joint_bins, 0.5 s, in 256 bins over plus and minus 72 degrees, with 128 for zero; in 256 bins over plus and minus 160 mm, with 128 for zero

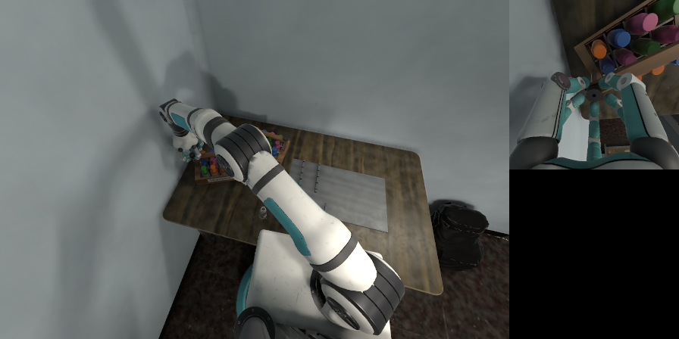R joints -54 67 49 0 64 -153, 482 587 164, 0 0 -100, -89 -46 0, 35, tips 0 -26 147, 24 -8 146, 15 21 147, -15 20 147, -24 -8 147. Torso joints 742. Base. Camera 9 204 923, 51 10 -86, 20 -98 0

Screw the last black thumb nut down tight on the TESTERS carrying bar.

128 128 127 128 128 109 47 128 132 128 125 129 128 125 125 128 130 126 128 131 130 128 128 128 128 128
